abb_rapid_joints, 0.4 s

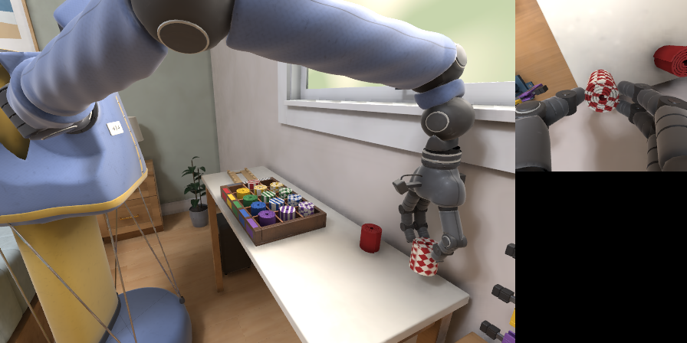R joints 111 42 -125 68 -72 21 31, 938 -524 113, 7 1 -100, 12 99 2, 44, tips 0 -34 176, 15 33 178, -15 32 178. Torso joints 587. Base. Camera 530 -929 434, 11 94 -31, 99 -12 -3
MoveAbsJ [110.9,42.3,-124.9,67.6,-72.4,20.6,31.5], vmax, fine, tool0;
g_MoveTo 43.8;
Set_thumb [0.0,-33.6,176.2];
Set_index [15.2,32.9,178.1];
Set_middle [-15.2,32.4,177.7];
Set_torso [586.7];
Set_base [0.0,0.0,0.0];

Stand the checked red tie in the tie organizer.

MoveAbsJ [114.5,42.7,-122.6,77.4,-74.9,18.9,41.2], vmax, fine, tool0;
g_MoveTo 29.4;
Set_thumb [0.0,-21.7,172.9];
Set_index [15.2,22.9,176.2];
Set_middle [-15.2,23.5,175.8];
